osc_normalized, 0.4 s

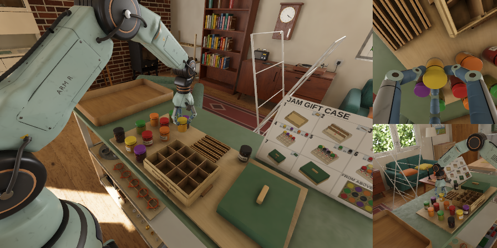R 556 96 106, 0 0 -100, -49 87 0, 40, tips 0 -28 146, 24 14 146, -24 14 146. Base. Camera 60 -373 533, 62 56 -55, 68 -73 4

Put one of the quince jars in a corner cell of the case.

[-0.289, -0.204, 0.313, 0.000, -0.008, -0.190, 0.64, 0.000, -0.006, 0.003, 0.012, 0.004, 0.009, -0.010, 0.009, 0.009, 0.000, 0.000, 0.000]
